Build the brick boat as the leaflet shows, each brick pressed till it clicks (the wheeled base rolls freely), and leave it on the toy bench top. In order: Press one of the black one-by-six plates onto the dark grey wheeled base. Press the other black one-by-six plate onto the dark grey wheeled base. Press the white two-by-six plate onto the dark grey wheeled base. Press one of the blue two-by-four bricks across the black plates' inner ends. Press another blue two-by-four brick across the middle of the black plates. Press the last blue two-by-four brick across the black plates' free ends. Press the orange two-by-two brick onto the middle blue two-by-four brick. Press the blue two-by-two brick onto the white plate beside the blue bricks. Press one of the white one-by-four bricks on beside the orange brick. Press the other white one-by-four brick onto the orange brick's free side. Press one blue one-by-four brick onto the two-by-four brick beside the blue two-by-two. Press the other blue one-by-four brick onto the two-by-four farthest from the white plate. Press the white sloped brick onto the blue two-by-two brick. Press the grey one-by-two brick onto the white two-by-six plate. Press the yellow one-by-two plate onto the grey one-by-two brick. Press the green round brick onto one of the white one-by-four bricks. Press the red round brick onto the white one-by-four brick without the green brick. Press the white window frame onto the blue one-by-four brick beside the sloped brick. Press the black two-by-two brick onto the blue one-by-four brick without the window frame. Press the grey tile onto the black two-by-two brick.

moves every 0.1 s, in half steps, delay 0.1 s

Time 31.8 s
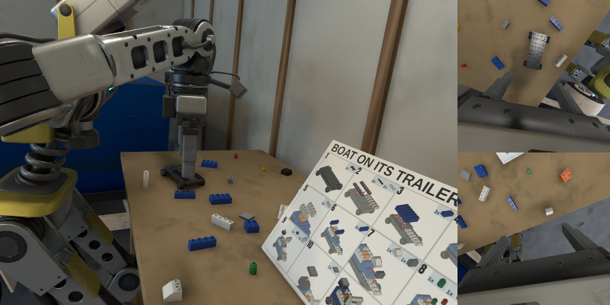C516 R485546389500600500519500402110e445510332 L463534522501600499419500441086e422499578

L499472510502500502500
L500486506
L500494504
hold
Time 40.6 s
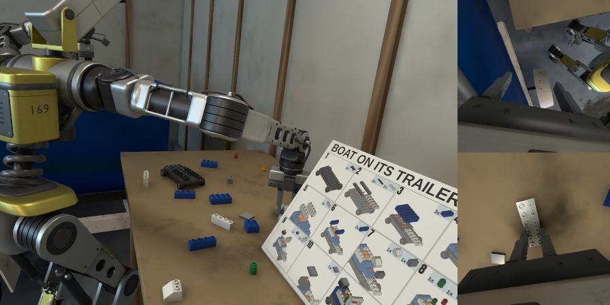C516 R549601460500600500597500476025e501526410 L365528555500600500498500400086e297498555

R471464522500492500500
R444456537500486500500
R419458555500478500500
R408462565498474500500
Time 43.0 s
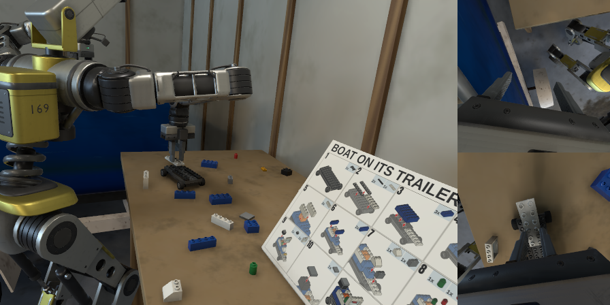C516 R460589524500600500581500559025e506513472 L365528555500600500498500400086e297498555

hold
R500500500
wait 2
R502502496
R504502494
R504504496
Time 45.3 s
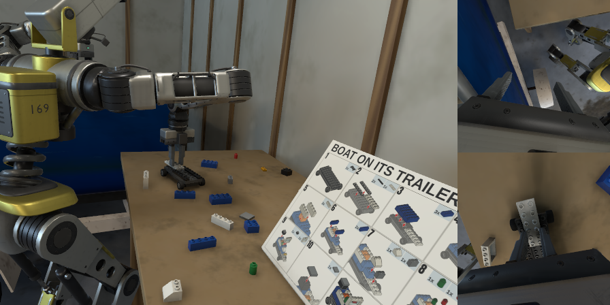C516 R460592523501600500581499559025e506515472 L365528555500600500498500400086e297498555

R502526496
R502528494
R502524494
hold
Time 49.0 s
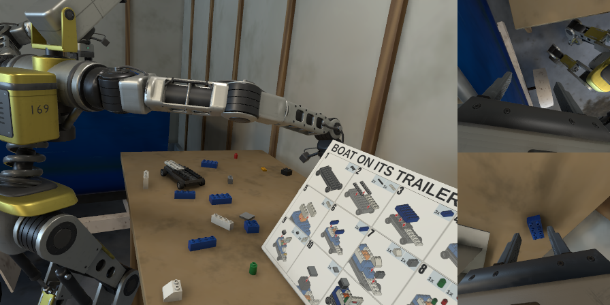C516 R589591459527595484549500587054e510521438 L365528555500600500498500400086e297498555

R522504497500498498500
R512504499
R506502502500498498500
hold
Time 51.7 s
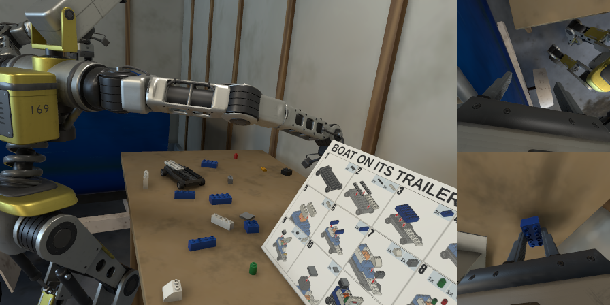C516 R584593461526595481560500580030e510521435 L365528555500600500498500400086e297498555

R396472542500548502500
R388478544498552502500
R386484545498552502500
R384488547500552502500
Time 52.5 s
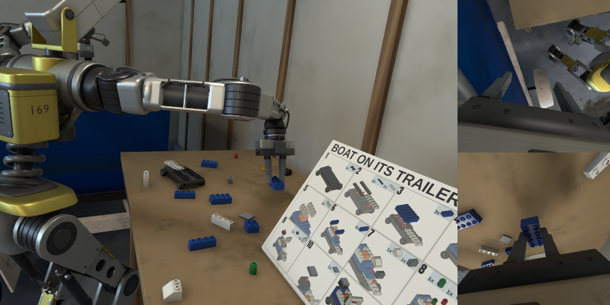C516 R540585480508595469597499522030e509520431 L365528555500600500498500400086e297498555

R383498551500554504500
R381500551500554502500
R383500551500554502500
R383504553500552504500e503490544
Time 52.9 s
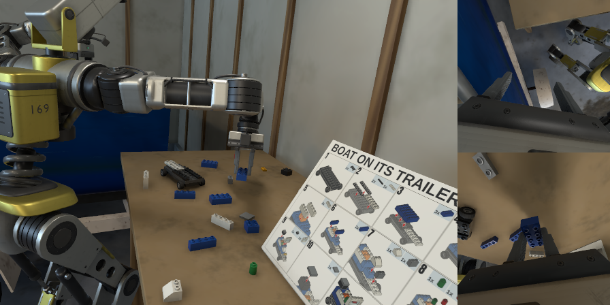C516 R515584491495595468598499482030e510518438 L365528555500600500498500400086e297498555

R383504553500552504500e501486550
R383504553500554502500
R383506553500554502500
R395508548500548504500
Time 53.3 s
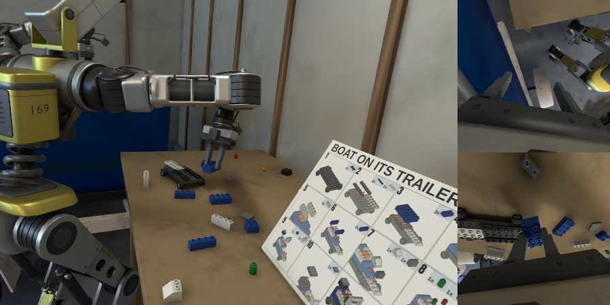C516 R486585504482595473581499441030e510516451 L365528555500600500498500400086e297498555

R410508541500540504500
R434508532500530504500
R457506520500520502500
R475504511500512502500
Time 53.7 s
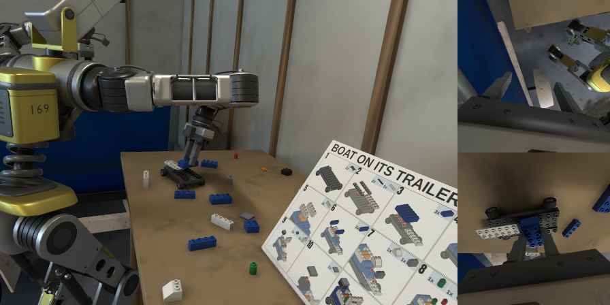C516 R469586512475594479562500422030e509516459 L365528555500600500498500400086e297498555

R486504507502506500500
hold
hold
hold
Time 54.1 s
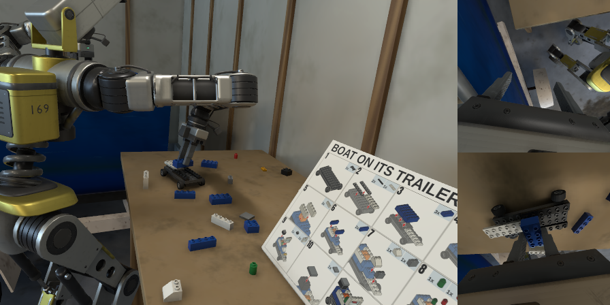C516 R467587513474595481559500419030e509516460 L365528555500600500498500400086e297498555

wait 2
R498506500498500500500
R498512500
R498512500e498496506
R500510500
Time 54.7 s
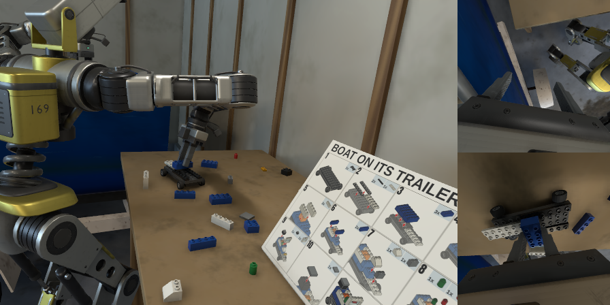C516 R467589513474594480559499419030e509517461 L365528555500600500498500400086e297498555

R500506502
hold
hold
R500500500
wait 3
R500504500
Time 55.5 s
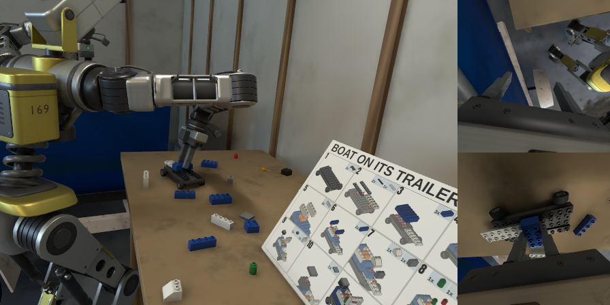C516 R467590514474594480559500419030e509516461 L365528555500600500498500400086e297498555

R500508500
R500512500
R500518498
R502522496
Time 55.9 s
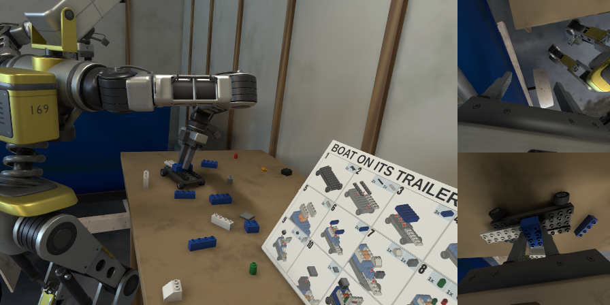C516 R467591514474595481559500419031e509517462 L365528555500600500498500400086e297498555

R502522496
hold
hold
hold
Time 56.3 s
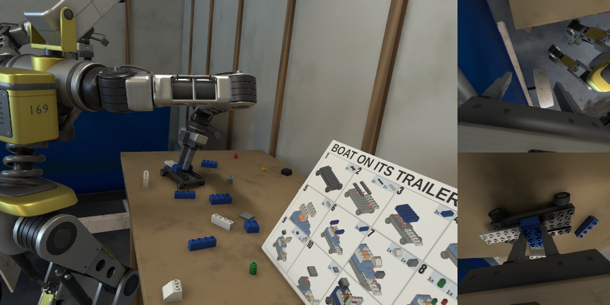C516 R467591514474594481559500419030e509517462 L365528554500600500498500400086e297498555

hold
R502512498
R500504498500500500513
R500502500
hold
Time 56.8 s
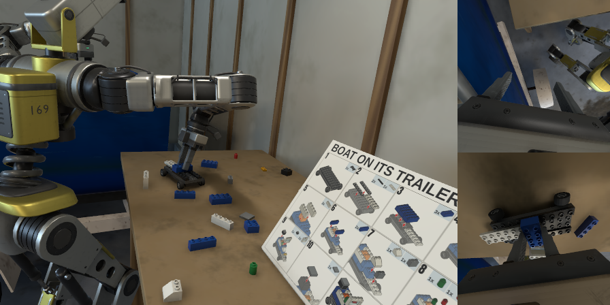C516 R467591513474594481559500419041e509517461 L365528555500600500498500400086e297498555

hold
hold
hold
R500474500
R504452508500496500500
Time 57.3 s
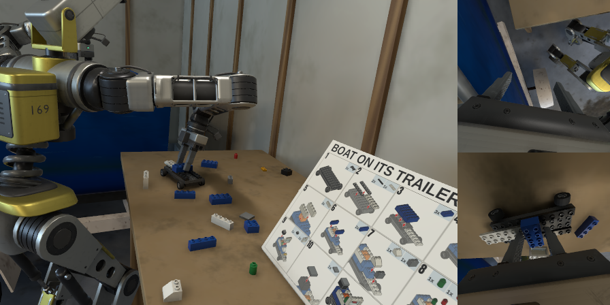C516 R467591514474594481559500419043e509517461 L365528555500600500498500400086e297498555

R523460545506476494500
R541480586513456487540e480480569
R550496605517446485540
R552502611519444485540
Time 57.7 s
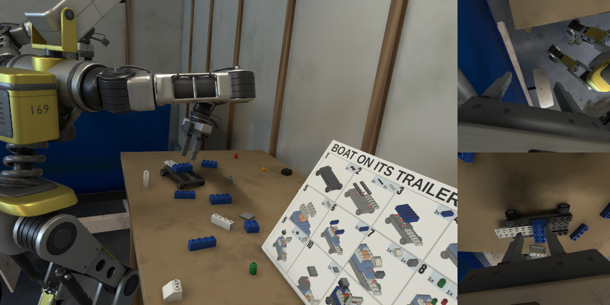C516 R471584523481596481572501431045e507514468 L365528555500600500498500400086e297498555

R552510611521444487510
R550518609521444489500e470510562
R541524594520452493500e473516552
R532526574516464495500e478518537
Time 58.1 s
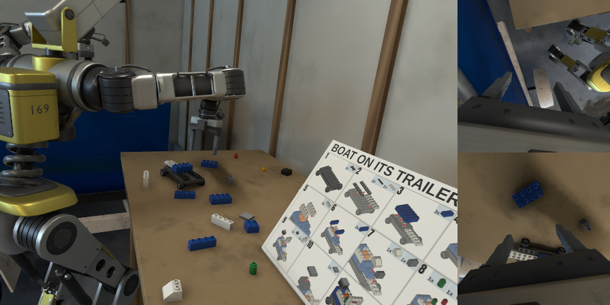C516 R483585547496600491594500467086e501515484 L365528555500600500498500400086e297498555

R523526547512476497500
R511522525508488498500
R505518510504496500500
R502510504502498500500
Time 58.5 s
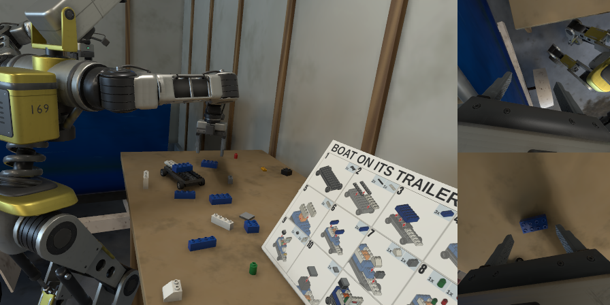C516 R488591559500600499599500486086e497518490 L365528555500600500498500400086e297498555

hold
R500502500
hold
hold
hold
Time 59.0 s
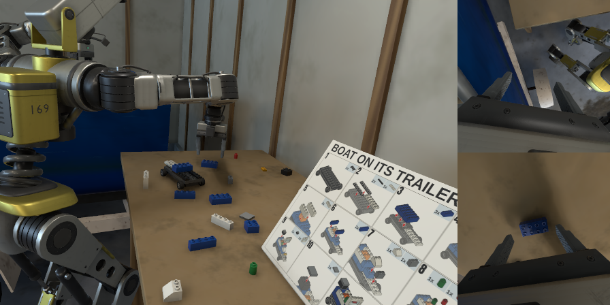C516 R488592559500600500599500487086e497519490 L365528555500600500498500400086e297498555

R500514498
R500530498498498500500
R502536498
R500532500
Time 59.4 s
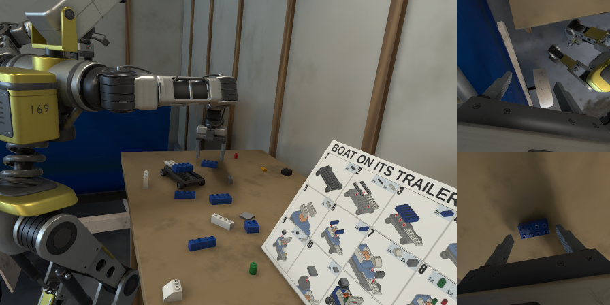C516 R488597559500600499599500488086e497522490 L365528555500600500498500400086e297498555

R500524500
R500514500
R500506500
hold
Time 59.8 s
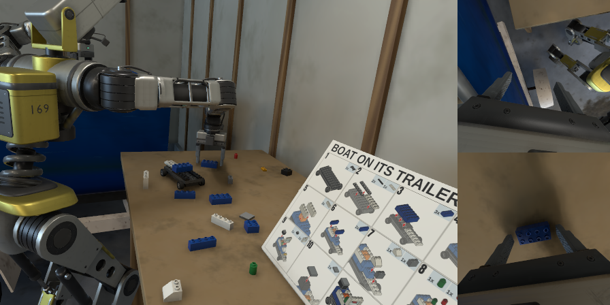C516 R488601559500600499599500488086e497524491 L365528555500600500498500400086e297498555

R500500500500500500460
R500500500500500500460
R500500500500500500460
R500500500500500500490
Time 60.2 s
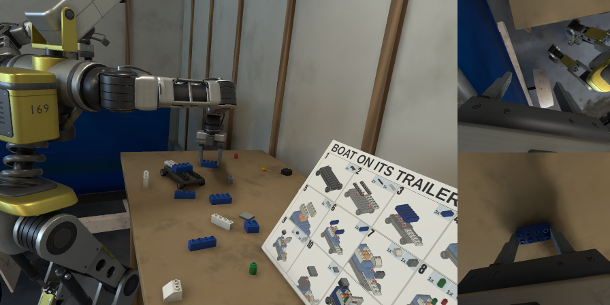C516 R488601559500600499599500488062e496524491 L365528555500600500498500400086e297498555

R500500500500500500490
R500500500500500500490
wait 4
R497480482500494500500
R494460462500484500500
R486446433500472500500e536460438
R481440409500464500500e541454417
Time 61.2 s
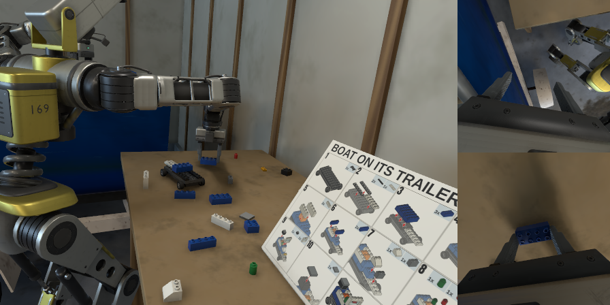C516 R487595553500600500600500496062e499521487 L365528555500600500498500400086e297498555

R476440395500458500500
R470444390498456500500
R465450388498454500500
R465460388496452500500
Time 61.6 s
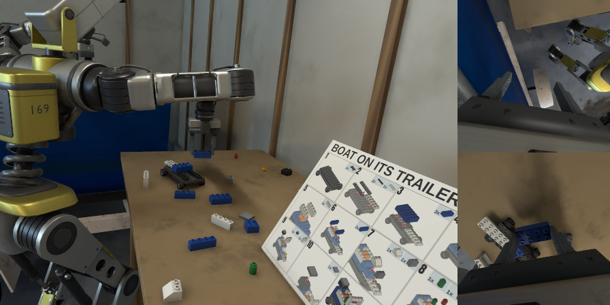C516 R480581527501600501595499532062e509513462 L365528555500600500498500400086e297498555

R464480394496456500500e511500421
R467500408498462500500e506502432
R476518439498474500500
R488528471498486502500
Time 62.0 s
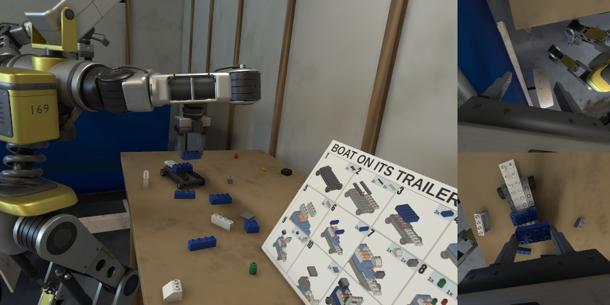C516 R473579509501600500583499556062e510513449 L365528555500600500498500400086e297498555

R495524488
R498514496500498500500
R500508500
hold
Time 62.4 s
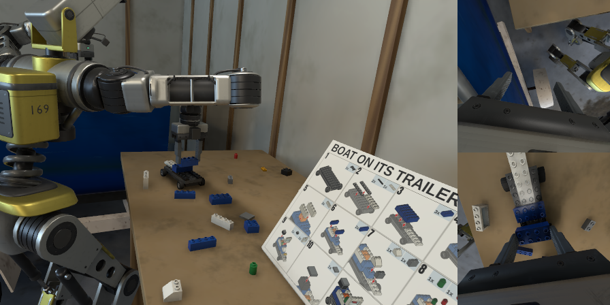C516 R472583506500600499580500559062e510515447 L365528555500600500498500400086e297498555

hold
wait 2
R500508500
R500518500
R498522500
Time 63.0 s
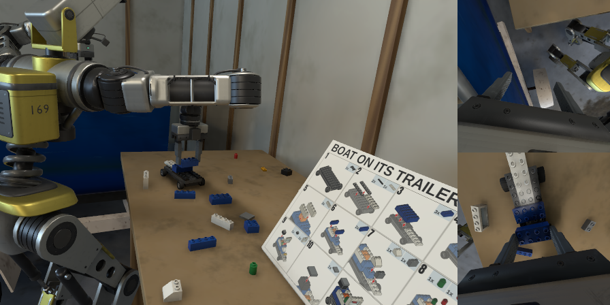C516 R472585507500600499580500559062e510516447 L365528555500600500498500400086e297498555

R498520500
R498516502
R498512504
hold
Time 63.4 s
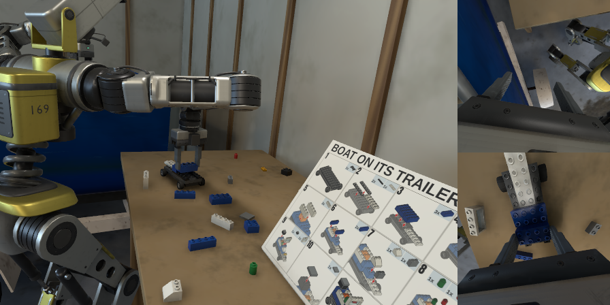C516 R472589507500600499580500559062e510517448 L365528555500600500498500400086e297498555

R500502500
hold
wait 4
R498500502
R498502502
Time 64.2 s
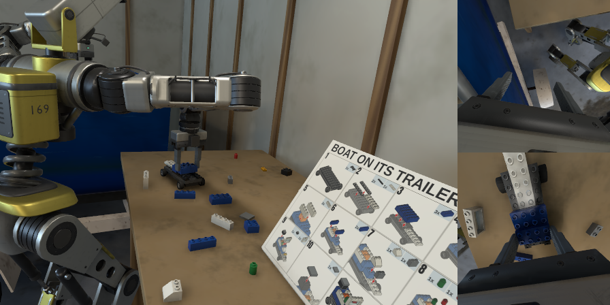C516 R472589507500600499580500559062e510517449 L365528555500600500498500400086e297498555

R498506500
R500508498
R500512498
R500518498
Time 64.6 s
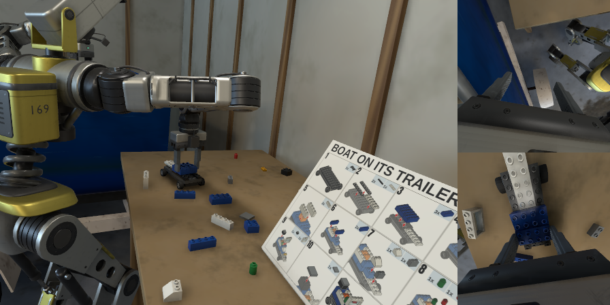C516 R472590507500600500580500559062e510517449 L365528555500600500498500400086e297498555

R502522498
R502522496
hold
hold
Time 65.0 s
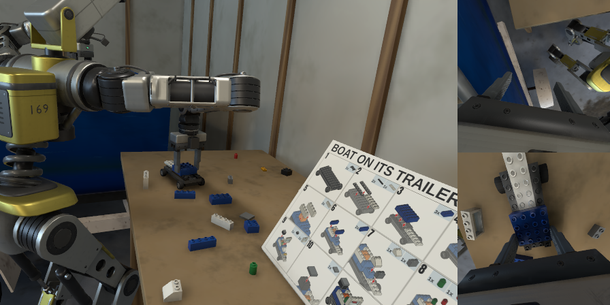C516 R472591507500600500581500559063e510518450 L365528554500600500498500400086e297498555

hold
R500512498
R500504500498500500513
R500502500
hold
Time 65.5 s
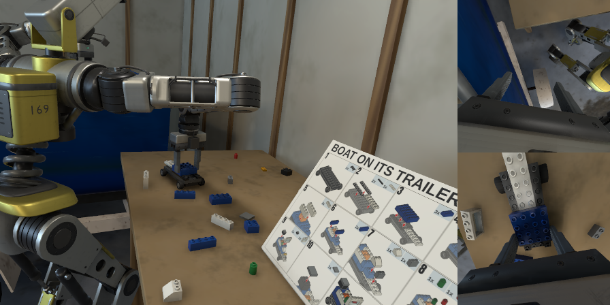C516 R472591507500600500581500559068e510518450 L365528555500600500498500400086e297498555

R498498500
hold
hold
hold
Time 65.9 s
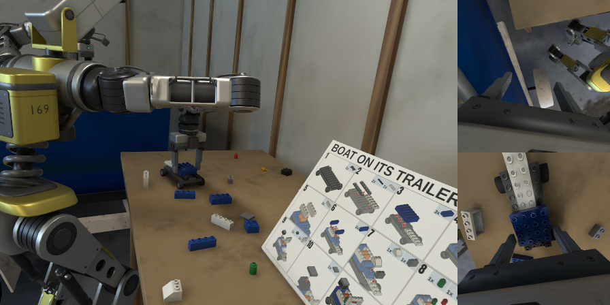C516 R471591507500600499581500559075e510518450 L365528555500600500498500400086e297498555

R502476500
R506456496500502500500
R530458468500508500500
R557472443500516500511
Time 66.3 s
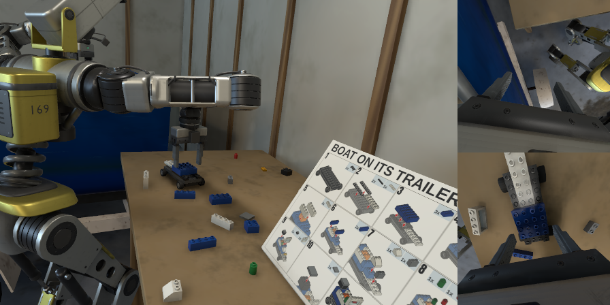C516 R473585506501600499581500558075e510516448 L365528555500600500498500400086e297498555

R572494426500520500500
R576512422500520500500
R576524424500520500500
R572528428500518500500
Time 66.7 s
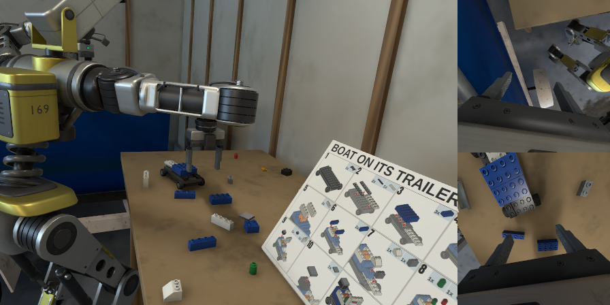C516 R488585490500600500589500546086e507521423 L365528555500600500498500400086e297498555

R559526441500516500500
R545522453500512498500e469518452
R530518470500508498500
R517512483
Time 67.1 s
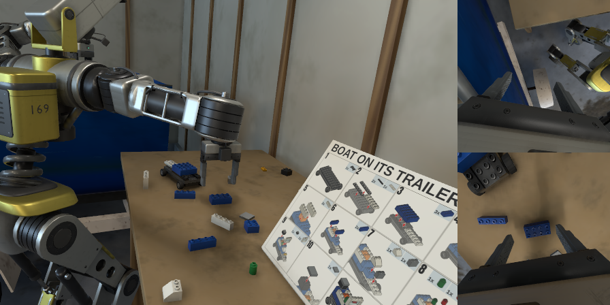C516 R501590477500600501594500535086e497527405 L365528555500600500498500400086e297498555

R508508492498502500500
R504506498
hold
hold
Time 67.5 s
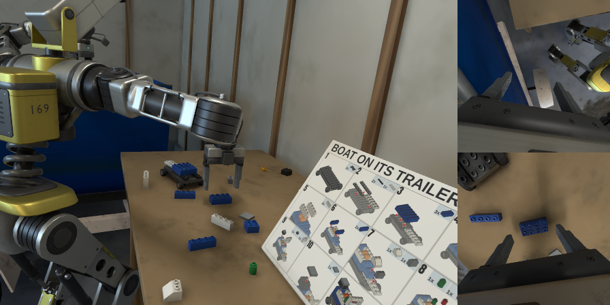C516 R502592476500600500594500534086e497527405 L365528555500600500498500400086e297498555

R500500500
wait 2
R500514500500502500500
R500528500
R502534500
R500534502502500500500
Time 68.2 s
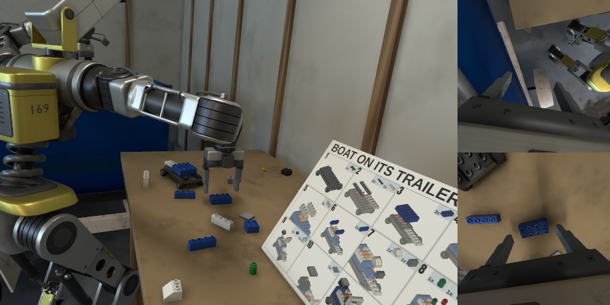C516 R502595476500600500594500534086e498527405 L365528555500600500498500400086e297498555

R500524500
R500514500
hold
R500502500
